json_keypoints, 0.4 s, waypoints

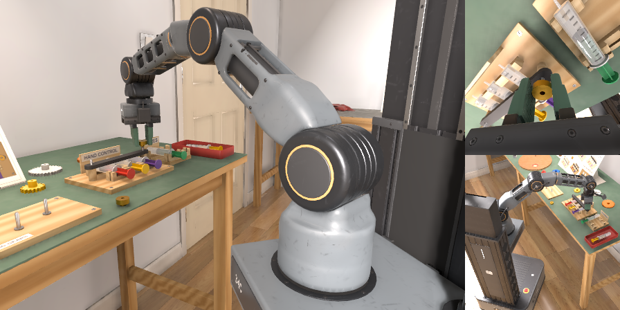R 314 -525 79, 0 0 -100, -98 -20 0, 25. Base. Camera 325 390 259, -28 -93 -24, -96 28 1
{"arm": {"points": [314.8, -524.6, 199.3, 336.6, -520.6, 79.2, 292.3, -529.6, 79.4]}, "base": [0.0, 0.0, 0.000]}

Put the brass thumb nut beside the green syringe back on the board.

{"arm": {"points": [314.9, -524.5, 190.7, 332.1, -521.5, 70.6, 297.0, -528.6, 70.7]}}
